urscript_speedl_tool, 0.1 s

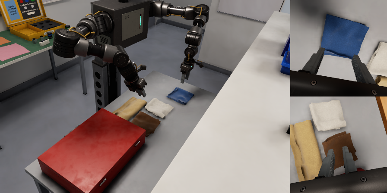R 32 730 987, 42 88 20, 78 -24 -58, 19. L 327 809 1290, -4 100 -6, -56 -7 -83, 62. Base. Camera 941, 4 60 80, 100 -7 0

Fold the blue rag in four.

speedl(in_tool([0.000, 0.000, 0.000, 0.00, 0.00, 0.00]), a=5) # right
rq_move(211) # right
speedl(in_tool([-0.007, -0.015, 0.070, 0.07, 0.01, 0.01]), a=5) # left
rq_move(112) # left
set_base([0.000, 0.000, 0.00])
